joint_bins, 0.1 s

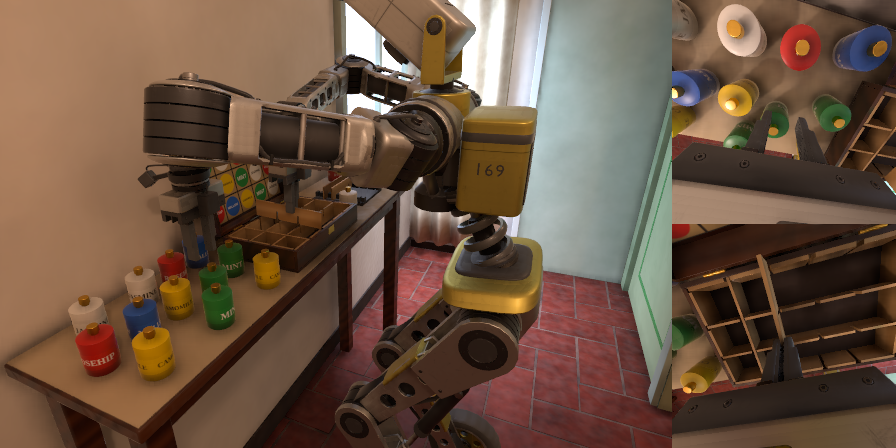R joints 106 12 -104 105 -81 76 -89, 368 17 93, 6 0 -100, -1 -100 0, 3. L joints 120 59 -124 112 -79 77 -134, 406 277 96, 0 0 -100, -1 -100 0, 34. Torso joints 319. Base. Camera -134 808 436, 41 -83 -39, -90 -43 -3

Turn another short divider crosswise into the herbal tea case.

127 128 127 128 127 127 128 0 128 128 128 128 128 128 128 79 128 128 128 128
